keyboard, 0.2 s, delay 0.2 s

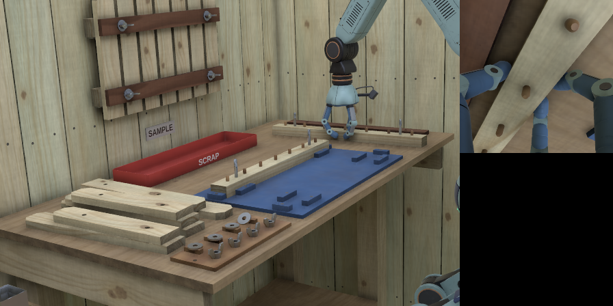R 310 448 1971, 0 100 0, -57 0 -82, 40, tips 0 -38 146, 17 16 142, -17 16 142. Base. Camera 467, -1 24 97, 100 6 0

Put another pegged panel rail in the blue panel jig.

> r2 x16 thumb 0 1 0 index 1 -2 0 middle -1 -2 0
